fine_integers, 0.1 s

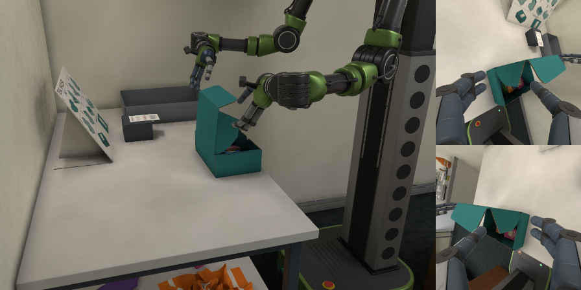R 581 -178 1037, 30 66 -69, 31 -75 -58, 75, tips 0 -47 146, 12 45 146, -12 45 147. L 564 202 1034, 37 -65 -67, -33 -76 56, 74, tips 0 46 146, 12 -46 147, -12 -45 147. Base. Camera 932 1227 1375, -26 -89 -38, -96 28 0
58105,-17796,103674,-23840,-2530,-5250,7476,0,-4675,14561,1151,4498,14639,-1152,4524,14662,56361,20176,103406,23723,-2422,6136,7446,0,4618,14580,1151,-4552,14689,-1151,-4524,14688,0,0,0

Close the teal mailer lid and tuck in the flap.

59786,-15978,103898,-26351,801,-1002,7513,0,-4665,14590,1151,4455,14634,-1151,4534,14662,58187,18425,103717,26189,1101,1700,7460,0,4644,14580,1151,-4587,14689,-1151,-4558,14688,7,-2,0
